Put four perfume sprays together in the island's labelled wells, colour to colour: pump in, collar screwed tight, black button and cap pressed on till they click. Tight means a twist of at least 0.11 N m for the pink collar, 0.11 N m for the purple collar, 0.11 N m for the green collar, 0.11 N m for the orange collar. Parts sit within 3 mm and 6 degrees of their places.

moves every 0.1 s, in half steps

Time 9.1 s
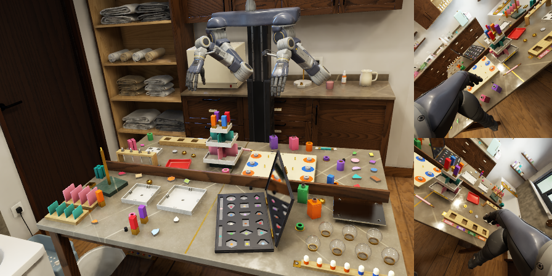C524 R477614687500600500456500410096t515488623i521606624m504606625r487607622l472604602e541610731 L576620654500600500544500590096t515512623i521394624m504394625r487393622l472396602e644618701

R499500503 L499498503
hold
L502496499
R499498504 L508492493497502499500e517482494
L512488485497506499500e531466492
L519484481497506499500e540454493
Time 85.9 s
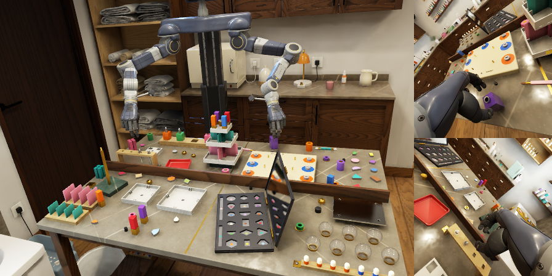C524 R401644608500600496500496400027t515526624i524568626m506568625r490540566l479539560e377588712 L567668625500600496488504599051t515486624i524420625m506420625r490460566l479460559e608587712

L498534502i500505500m500505500
L500530502t500495500i500505500
L500516502t500496500i500505500m500505500e494512496
L498504504498498500500t500496500i500505500m500505500e498502498
Lt500496500i500505500m500505500e498500496
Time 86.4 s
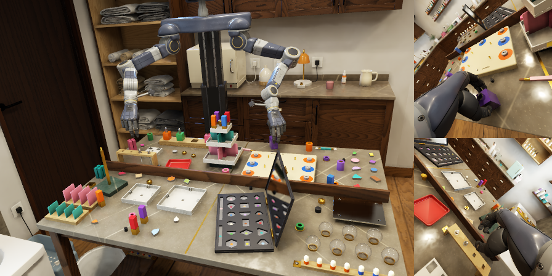C524 R401644608500600496500496400027t515526624i524568626m506568625r490540566l479539560e377588712 L567674625500600496488504599038t515480625i524427625m506427625r490460566l479460559e606592713

L500498502500500500500t500496500i500505500m500505500
Lt500496500i500505500m500505500
Lt500500499i500505500m500505500
Lt500495499i500502499m500501499
Lt501486497i499504499m500504498r500500498l500500498
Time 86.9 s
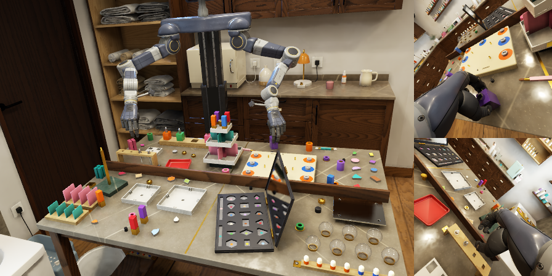C524 R401644608500600496500496400027t515526624i524568626m506568625r490540566l479539560e377588712 L567674625500600496488504599031t515479624i524433626m506433625r490460566l479460559e606591712

L498494502t502477495i499507498m500506497r500500497
L498472502t502477494i499509498m500509497l501500497
L494450504500502500500i499512497m499511497r500500497
L464446512500506500500r500500497l501500498
L431454521500508500500m499511496l500500498
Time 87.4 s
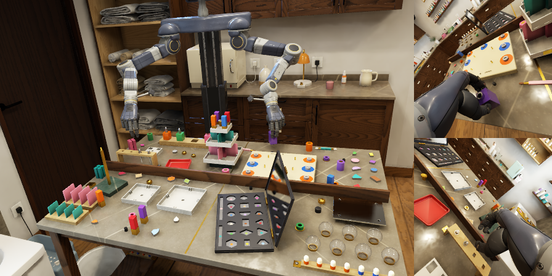C524 R401644608500600496500496400027t515526624i524568626m506568625r490540566l479539560e377588712 L565667625500600496489504599029t515475624i524432625m506432625r490460562l479460556e608587712

L409462526500512498500r500500497l500500498e491500472
L401468528500514500500e484504463
L399470528500514500500r500499497l500499498e480510459
L397470531500514500500e474514453
L397470531500514500500e468512445
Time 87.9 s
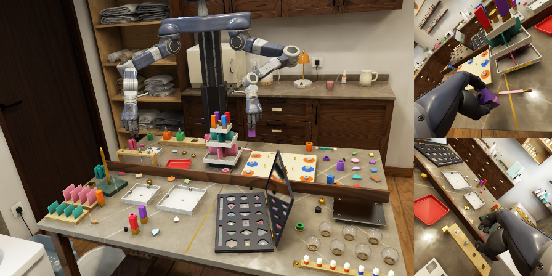C524 R401644608500600496500496400027t515526624i524568626m506568625r490540566l479539560e377588712 L537657633500600495502505600029t515476624i524432625m506432625r490459558l479460553e604589703

L399470530500514500500r499499498l500499498e461512442
L399470528500514500500e455512438
L397470529500512500500e447512432
L397470529500514500500r500498499e439512433
L399470528500514502500e431508435
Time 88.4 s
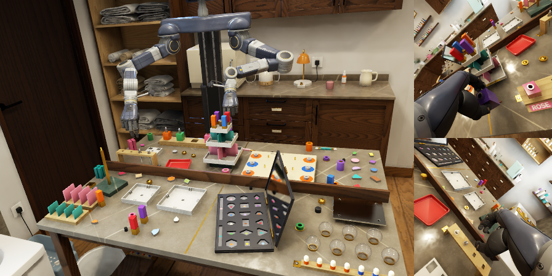C524 R401644608500600496500496400027t515526624i524568626m506568625r490540566l479539560e377588712 L509649640500600495515504599029t515476624i524432625m506432625r490458556l478458551e590592686

L401472528500514502500e427506439
L399470530500514500500e419504440
L399470530500514500500e411502444
L401472528498514500500e410498450
L407478528498512500500e412494458
